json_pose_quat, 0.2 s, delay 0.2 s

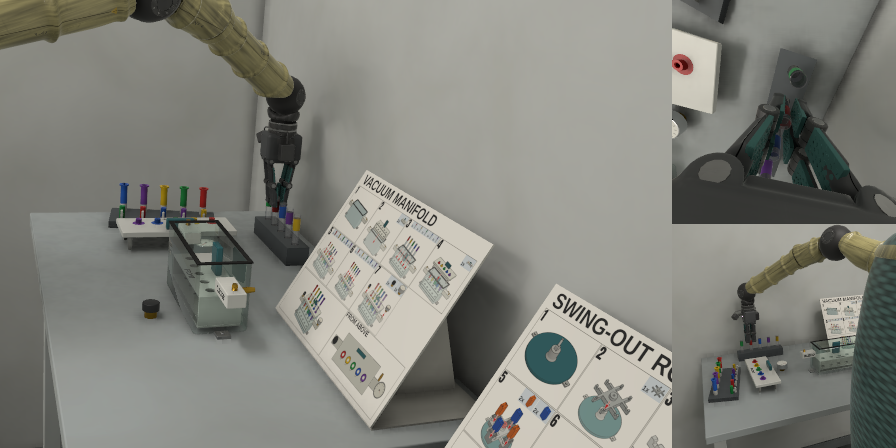R 946 65 106, 0 -1 -100, 99 -14 0, 10. Camera 124 -1521 576, 51 82 -28, 86 -50 10
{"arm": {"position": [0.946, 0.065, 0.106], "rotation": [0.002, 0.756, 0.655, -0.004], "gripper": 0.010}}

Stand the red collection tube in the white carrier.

{"arm": {"position": [0.945, 0.065, 0.135], "rotation": [0.001, 0.756, 0.655, -0.005], "gripper": 0.008}}
